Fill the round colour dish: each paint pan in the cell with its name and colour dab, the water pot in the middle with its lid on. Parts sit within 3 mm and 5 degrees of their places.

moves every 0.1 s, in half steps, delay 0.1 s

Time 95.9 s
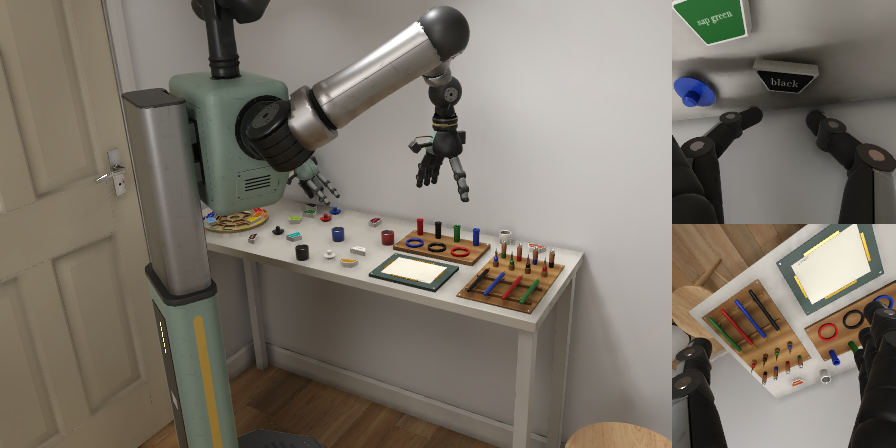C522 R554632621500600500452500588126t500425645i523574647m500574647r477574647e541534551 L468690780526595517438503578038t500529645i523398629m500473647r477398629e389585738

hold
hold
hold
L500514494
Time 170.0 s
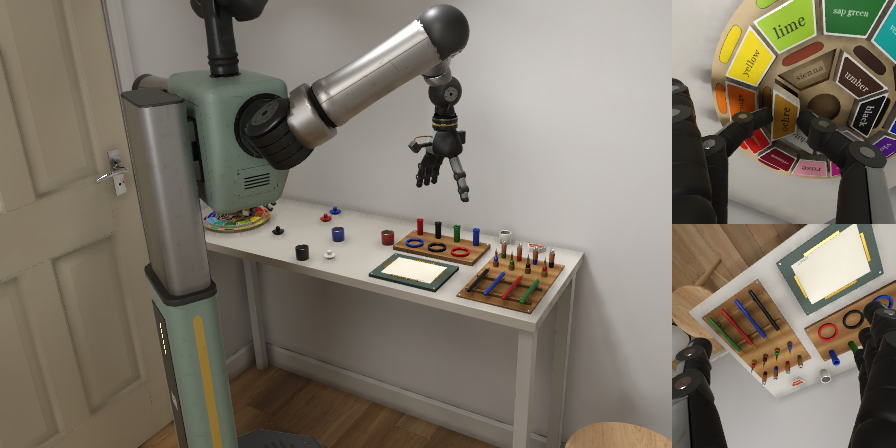C522 R555632621500600500452500588126t500425645i523574647m500574647r477574647e541533552 L409690759509600499401509508019t500520644i523414642m500484647r477410639e352580719

L497508500
L500504497500500503500
L500502497502500509500
L503502497501500513500
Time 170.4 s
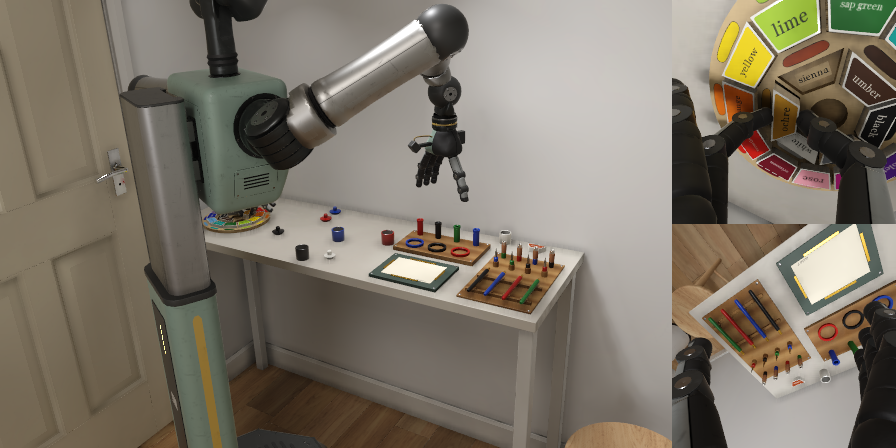C522 R554632621500600500452500588126t500425645i523574647m500574647r477574647e541533552 L409693759512599498401512508019t500520644i523414642m500484647r477410639e353579720

L503502497501500516500
L502500496
hold
hold
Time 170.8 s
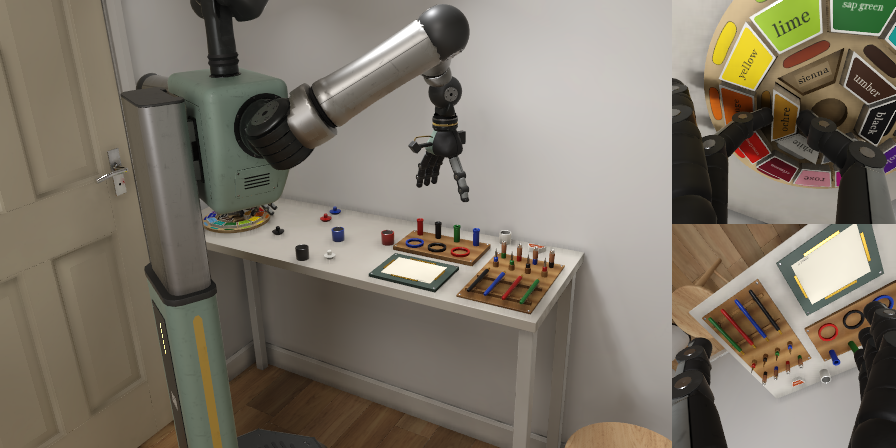C522 R555632621500600500452500588126t500425645i523574647m500574647r477574647e541533552 L410693759504600499400504508019t500520644i523414642m500484647r477410639e357579723

hold
L499498499501500501500
hold
L500498497500500500500t500498499i500497498m500505498r500499500
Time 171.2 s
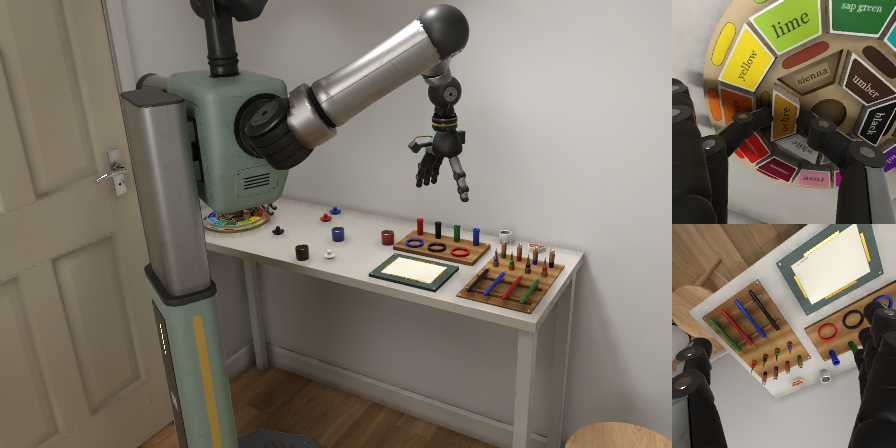C522 R554632621500600500452500588126t500425645i523574647m500574647r477574647e541533552 L409693759503600499400503508019t500520644i523414642m500484647r477410639e357579723

L500500497t500500499i500499500m500501500
Lt500501500m500499500
Lr500500501
Lt500501500m500498500r500502501
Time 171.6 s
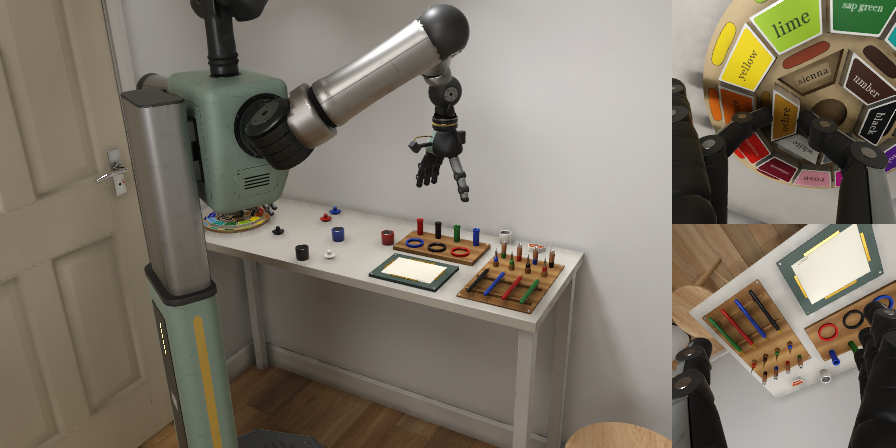C522 R554632621500600500452500588126t500425645i523574647m500574647r477574647e541533552 L409693759503600499400503508020t500521644i523414642m500483647r477410639e357579723

Lt500502500m500498500r500499500
Lt500506501i500499499m500494500
Lt500508501i500492494m500492500r500491494
Lt500509501i500489492m500491500r500493495
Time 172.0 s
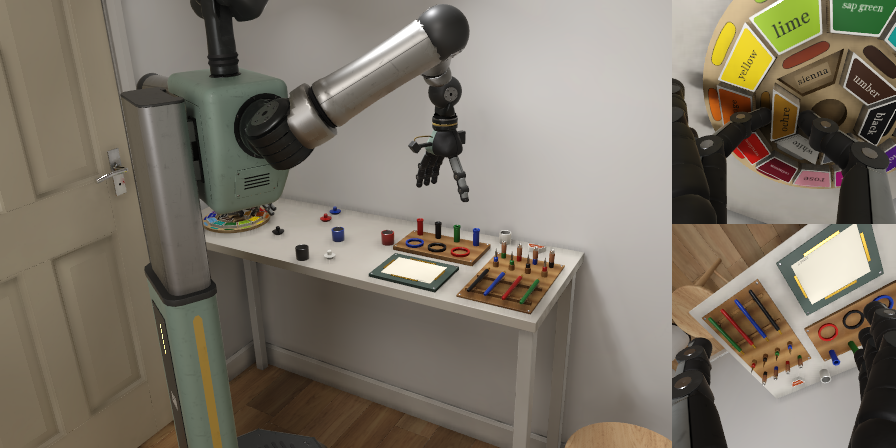C522 R554632621500600500452500588126t500425645i523574647m500574647r477574647e541533552 L409693759503600499400503508023t500522644i523413641m500481646r477412641e357579723

Lt500505501i500488491m500491500r500489492
Lt500500501i500491493m500491501
Lt500498500i500494495m500491501r500494495
L501498499t500497500m500491502r500496497
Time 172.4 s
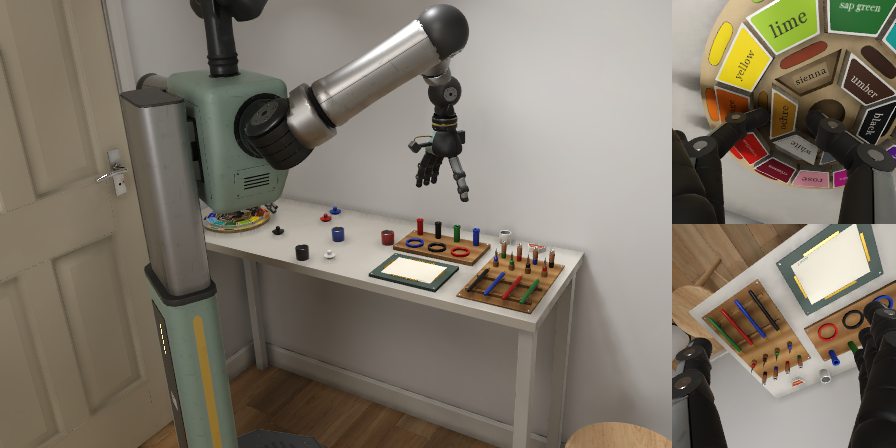C522 R554632621500600500452500588126t500425645i523574647m500574647r477574647e541533552 L409693759503600499400503508032t500528645i523400632m500479645r477403634e357579723

L500496497i500498498m500491502r500496497
L499488499
L499476499m500491503r500496496e490504492
L500464497m500494502e488508490
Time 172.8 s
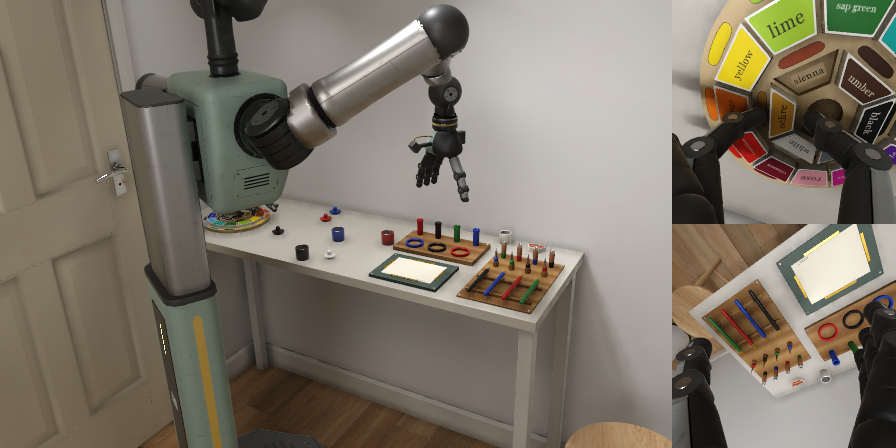C522 R554632621500600500452500588126t500425645i523574647m500574647r477574647e541533552 L409692759503600499400503508035t500526645i523398630m500473646r477401632e355579722

L497450497m500502500r500496496
L499452499m500506499
L497466497m500506499r500496496
L500480497m500504499
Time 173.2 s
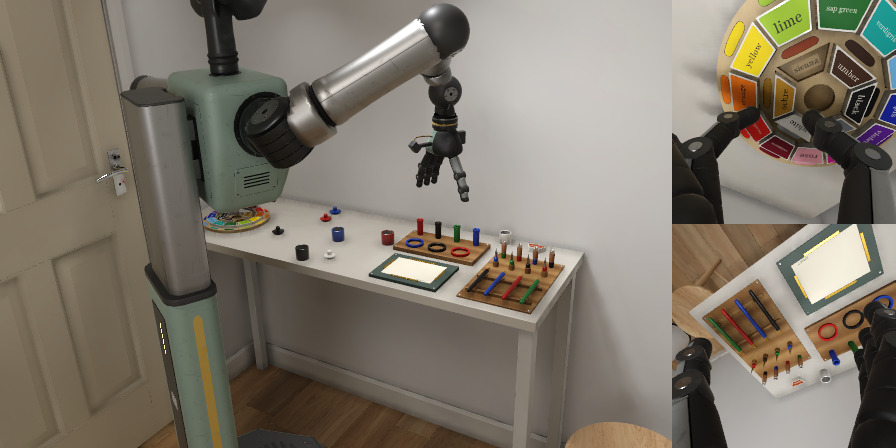C522 R554632621500600500452500588126t500425645i523574647m500574647r477574647e541533552 L409683759503600499400503508035t500525645i523398629m500473647r477401632e352580719

hold
hold
hold
hold
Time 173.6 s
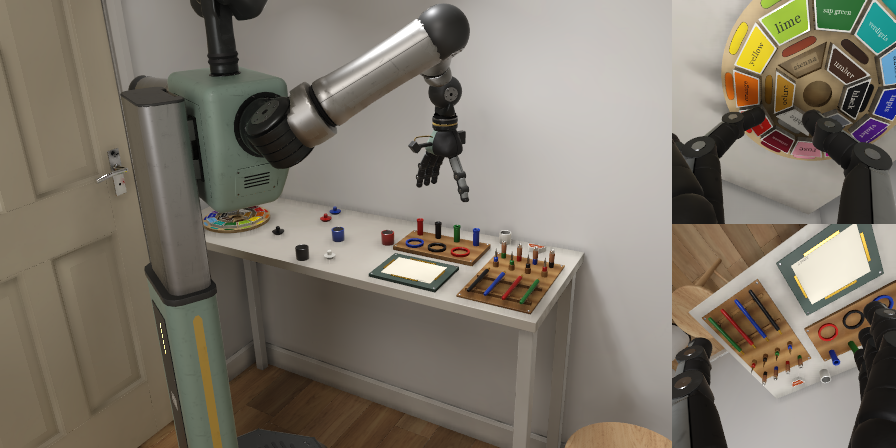C522 R554632621500600500452500588126t500425645i523574647m500574647r477574647e541533552 L409681759503600499400503508032t500525645i523398629m500476646r477401632e352580719

B504495500
B511487500
B519478500
B527469499
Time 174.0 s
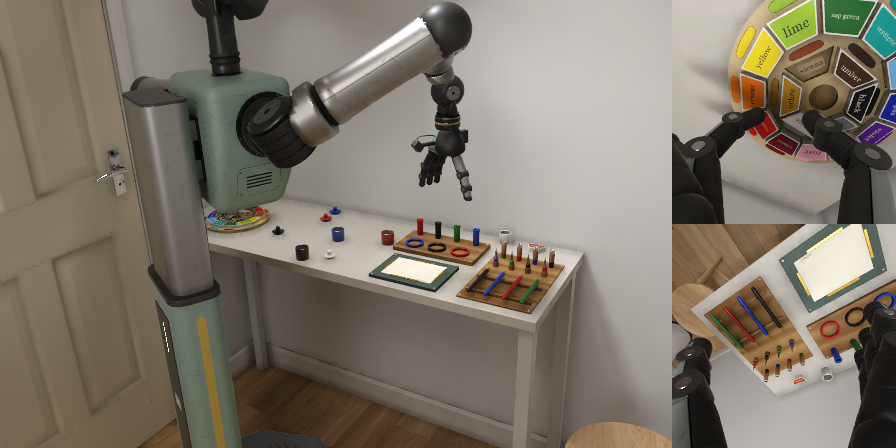C522 R559632619500600500452500588126t500425645i523574647m500574647r477574647e547533549 L414682757504600499400504508032t500525645i523398629m500476646r477401632e358580717

L506494495 B533461498
B538456499
B540453499
B542451499
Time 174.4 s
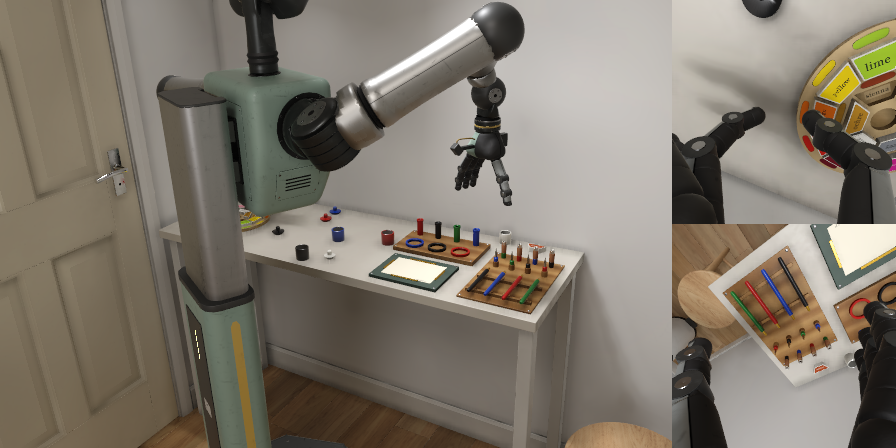C522 R584633609500600500453500588126t500425645i523574647m500574647r477574647e570533540 L439681748503600499400503509032t500525645i523398629m500476646r477401632e381580709

B542451499
B541453499
B537457499
B533462499
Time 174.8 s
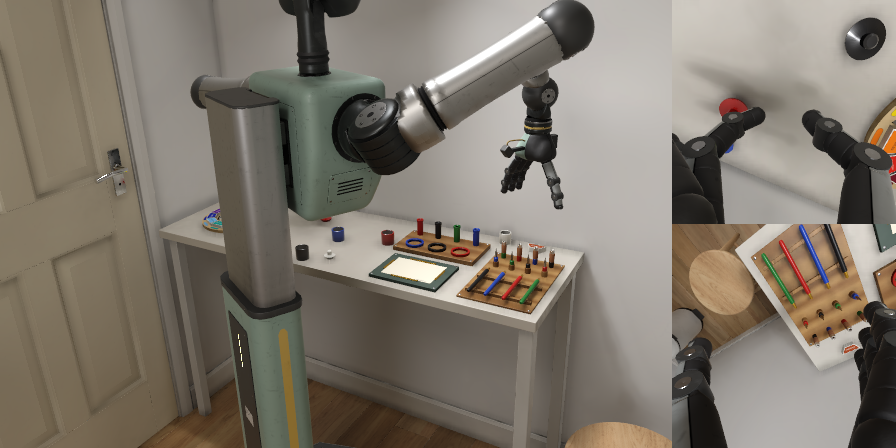C522 R609633599500600500453500588126t500425645i523574647m500574647r477574647e595533530 L464681738503600499400503509032t500525645i523398629m500476646r477401632e407580699

B527469499
B519478499
B512486500
hold
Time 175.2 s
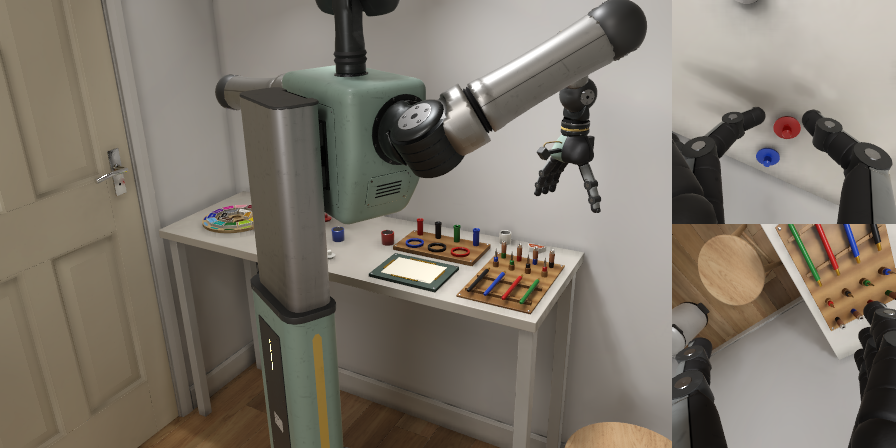C522 R622633594500600500453500588126t500425645i523574647m500574647r477574647e608533525 L478681733503600499400503509032t500525645i523398629m500476646r477401632e420580694

hold
hold
hold
hold
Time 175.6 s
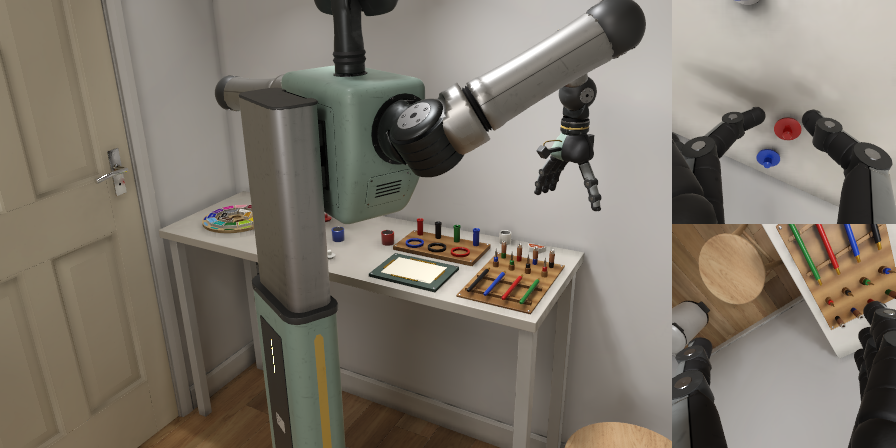C522 R621632595500600500453500588126t500425645i523574647m500574647r477574647e608533525 L477681734503600499400503509032t500525645i523398629m500476646r477401632e420580694

hold
hold
hold
hold
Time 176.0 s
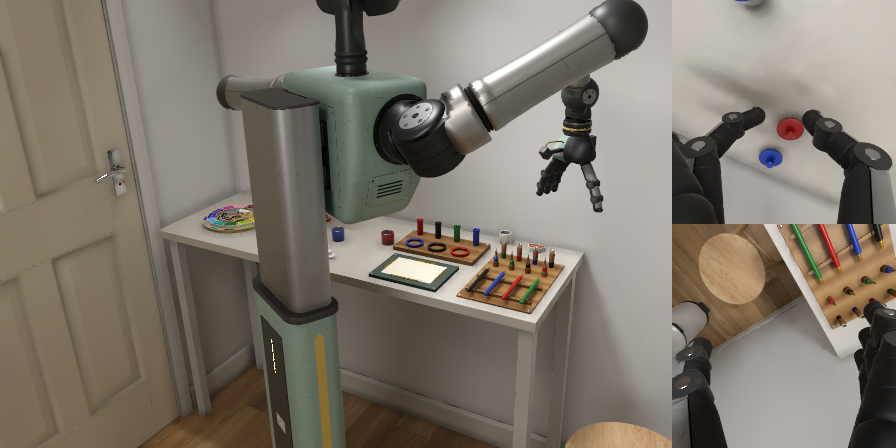C522 R622632594500600500453500588126t500425645i523574647m500574647r477574647e608533525 L478681733503600499400503509032t500525645i523398629m500476646r477401632e420580694

L517480489501502499500t500497500m500502500r500496497
L542462478503506500500t500494500m500505500
L575464464504510502500
L600478452506514500500t500495500m500505500
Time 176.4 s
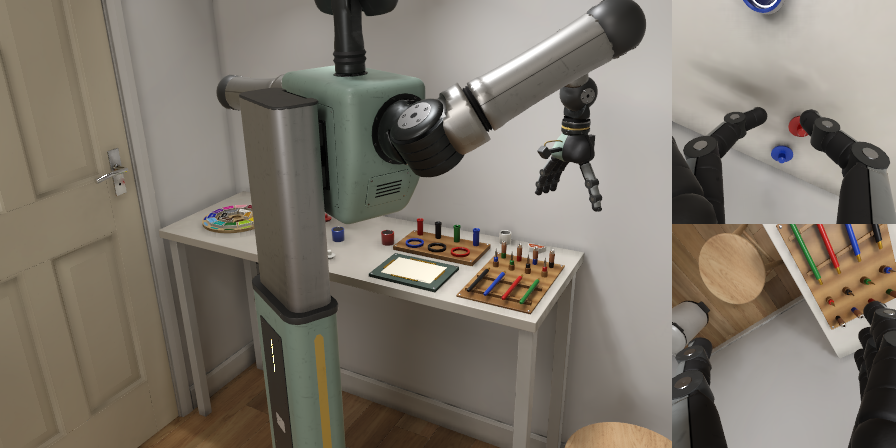C522 R622632594500600500453500588126t500425645i523574647m500574647r477574647e608533525 L486676729503600501401503513025t500521645i523398629m500479646r477398630e423579696

L613488446506514497500t500495500m500505500
L616496446506514497500m500505500
L616498446506514497500t500497499m500503499r500501500
L616498443506514497500t500494498i500505504m500508497r500504503
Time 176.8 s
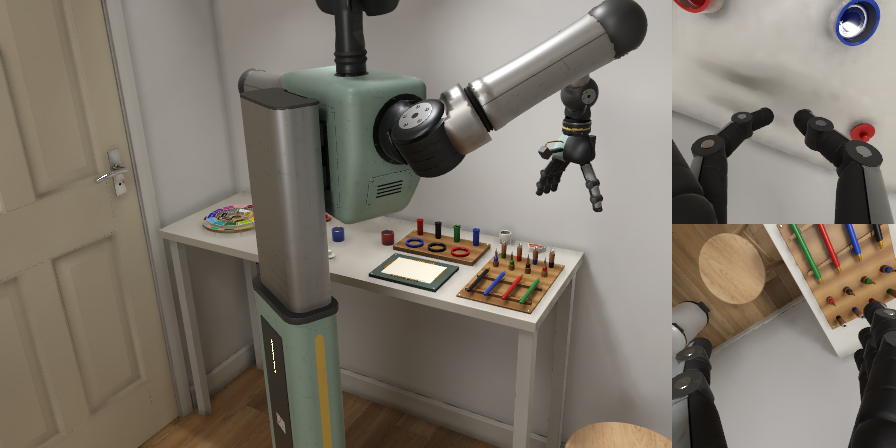C522 R622632594500600500453500588126t500425645i523574647m500574647r477574647e608533525 L511675718505600505403503524015t500517645i523398629m500484646r477398630e440577707

L614496444506514497500t500499500i500499500m500501500r500499500
L614496444506514497500t500497499i500501501m500504499r500500501e622488535
L613498446506512497500t500496499i500505504m500505499r500504503e625488524
L614496447507514496500t500501500i500499499m500498501r500499499e628488513
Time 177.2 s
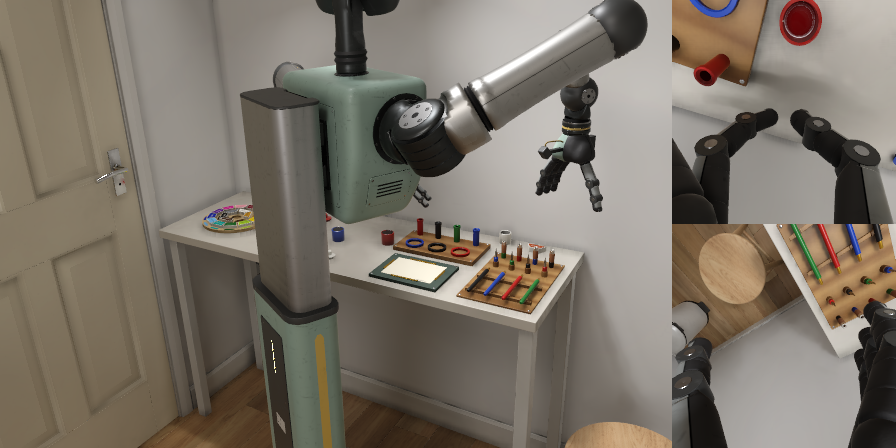C522 R622632594500600500453500588126t500425645i523574647m500574647r477574647e608533525 L537675707507599509406503534008t500514644i523400631m500489645r477399631e465575714

L613498446507514496500t500502501
L614496444506514497500t500503501
L613498443506514497500
L612498444506514495500
